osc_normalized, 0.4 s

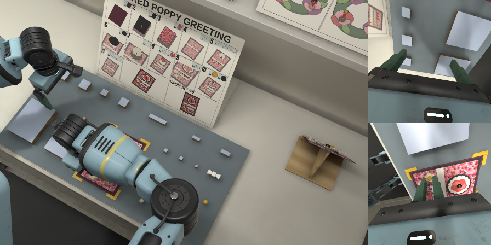R 412 41 40, 0 0 -100, 100 0 0, 16. L 543 221 100, 0 0 -100, -100 0 0, 110. Base. Camera 211 -362 1107, 37 20 -91, 48 -88 0

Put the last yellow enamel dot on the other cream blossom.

[0.083, -0.492, 0.062, 0.005, -0.004, 0.003, 0.61, 0.000, 0.000, 0.000, 0.000, 0.000, 0.000, -1.00, 0.000, 0.000, 0.000]
